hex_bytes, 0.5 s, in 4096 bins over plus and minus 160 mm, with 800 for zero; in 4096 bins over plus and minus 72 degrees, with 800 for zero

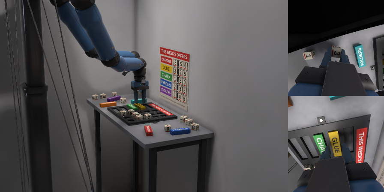R -21 609 2243, 1 100 -1, 90 0 43, 39. L -14 601 2506, 22 98 -1, -3 0 -100, 29. Base. Camera 663, 0 25 97, 100 -1 0

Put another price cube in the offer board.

4C994368D7D6828908958900C5264385F7A4529BE6800800800
